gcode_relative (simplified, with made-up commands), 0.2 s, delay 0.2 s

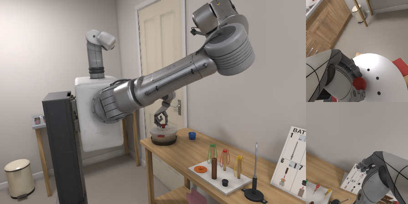R 569 -178 571, 0 0 -100, 100 0 0, 104, tips 9 -10 133, 25 112 135, 7 113 135, -11 113 131. L 532 458 134, 20 -10 -97, 87 -43 23, 29, tips 15 -27 134, 25 -71 135, 6 -72 135, -11 -46 60. Base. Camera -21 -924 643, 32 92 -22, 94 -34 -5

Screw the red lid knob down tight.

T2 G91 G1 X0.0 Y-0.2 Z1.4 A0.0 B0.1 C0.5 S29.2
T2 M100 (thumb) 0.0 11.6 2.0
T2 M100 (index) 0.5 -5.0 0.6
T2 M100 (middle) 0.0 -5.1 1.5
